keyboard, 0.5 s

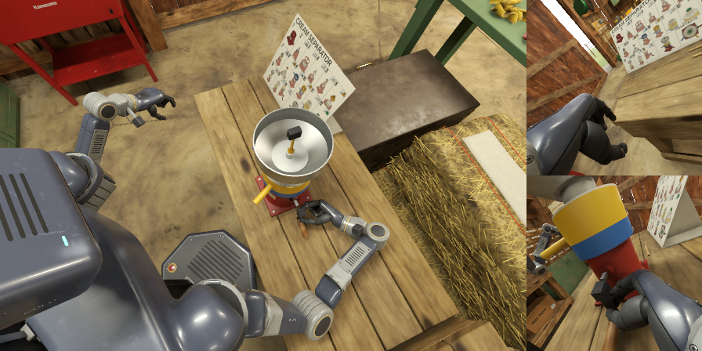R 125 810 197, -89 43 -14, -20 -8 98, 6, tips 13 36 124, 23 56 125, 7 56 125, -10 43 56, -22 42 51. L -366 717 577, 16 97 21, -59 26 -76, 28, tips 15 -17 125, 15 -77 126, 6 -43 74, -10 -41 66, -21 -39 59. Base. Camera 864, -1 92 40, 100 1 0

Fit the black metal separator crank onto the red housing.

R> a4 r4 w2 k4 q4 l2 x6 thumb 1 0 1 middle 0 -1 0
